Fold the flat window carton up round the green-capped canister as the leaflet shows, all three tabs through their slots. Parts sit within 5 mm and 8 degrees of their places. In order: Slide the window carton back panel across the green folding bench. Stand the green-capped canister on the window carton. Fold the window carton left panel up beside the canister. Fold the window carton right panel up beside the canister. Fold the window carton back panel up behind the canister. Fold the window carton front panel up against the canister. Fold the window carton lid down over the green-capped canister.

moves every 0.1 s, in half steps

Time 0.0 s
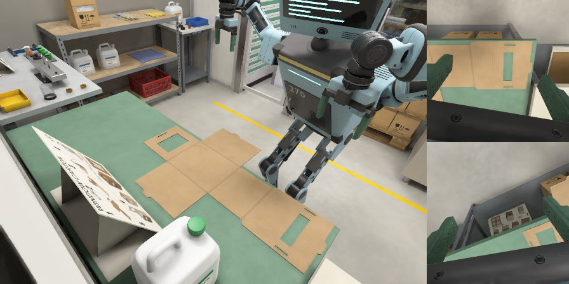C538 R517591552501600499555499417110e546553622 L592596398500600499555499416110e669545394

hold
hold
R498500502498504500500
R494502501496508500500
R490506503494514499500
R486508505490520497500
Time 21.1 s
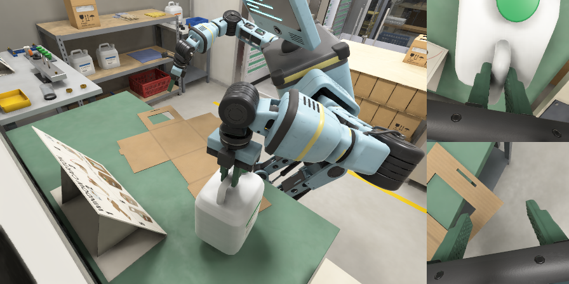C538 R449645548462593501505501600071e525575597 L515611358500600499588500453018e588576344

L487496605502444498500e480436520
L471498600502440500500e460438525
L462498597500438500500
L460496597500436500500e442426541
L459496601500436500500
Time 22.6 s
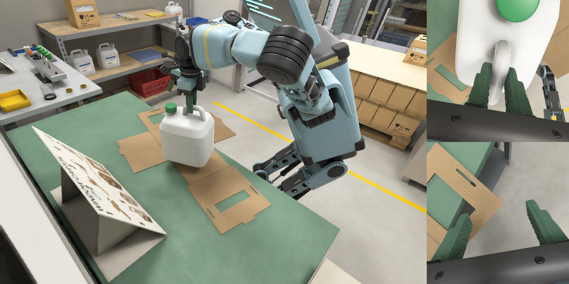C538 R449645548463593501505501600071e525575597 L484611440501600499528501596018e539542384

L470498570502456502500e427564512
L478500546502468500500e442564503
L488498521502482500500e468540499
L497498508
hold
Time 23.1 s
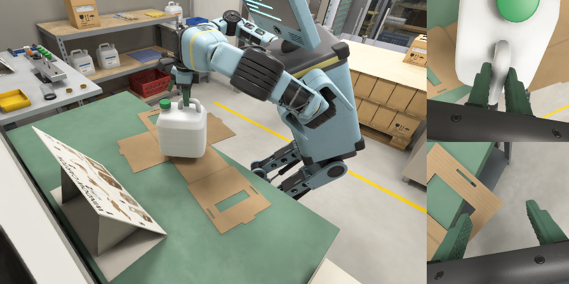C538 R449645548463593501505501600071e525575597 L480611449500600500508500600018e526554386

hold
B500499501
B500497504
B501493511
B503488518
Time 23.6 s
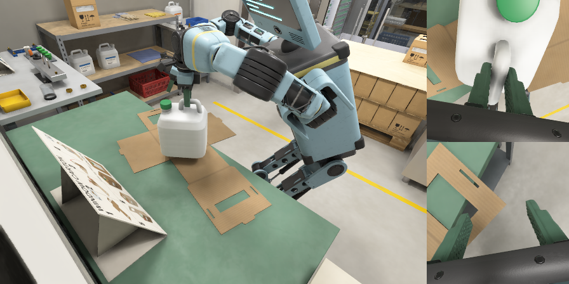C538 R447645546462593501503501600071e523575598 L481611447500600500506500600018e528554386

B504484525
B505480531
B506476537
B506472542
B507469547
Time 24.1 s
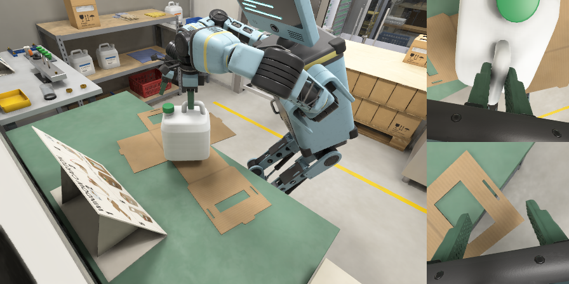C538 R438645537463593495489501599071e507575598 L484611444500600500492500600018e538553389

B508467551
B509465554
B510464556
B510463557
B510463557
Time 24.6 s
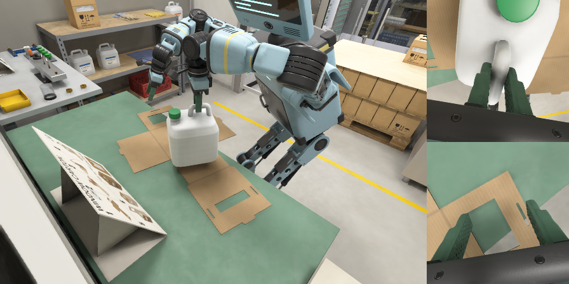C538 R425645521465593488469501595071e481575595 L490611439500600500472500596018e555553396

B509464556
B509465554
B508467552
B507470547
B507472543
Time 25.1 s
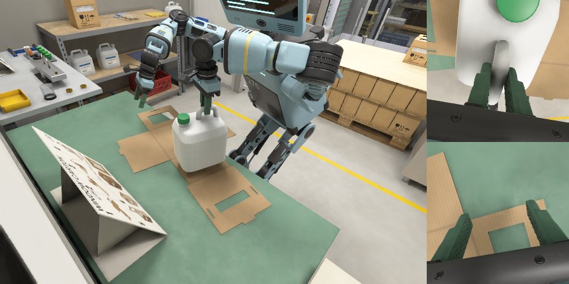C538 R418645503468593481451501587071e457575586 L497611435500600500454500589018e569553407

B506475538
B505479533
B504483526
B503487519
B502492513
